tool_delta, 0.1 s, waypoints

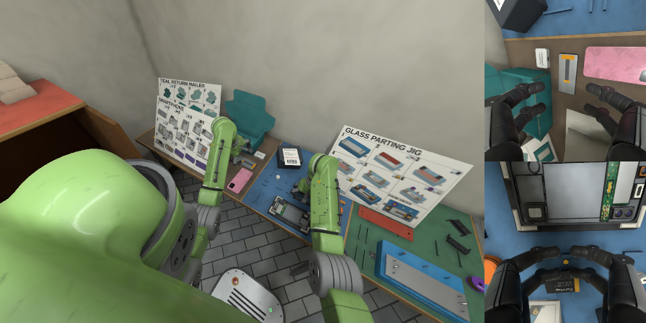R 279 677 348, 2 100 3, -84 0 54, 12, tips 18 -14 130, 18 14 130, -18 14 131, -18 -14 131. L -6 586 543, 24 90 37, -49 44 -76, 59, tips 18 37 138, 18 -37 138, -18 -38 138, -18 38 138. Base. Camera 700, 0 76 65, 100 0 0

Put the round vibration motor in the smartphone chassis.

R500501522499501500499t500501500i500499500m500500500r500501500 L500500500500500500501t500500500i500500499m500500500r500500500 B500500500
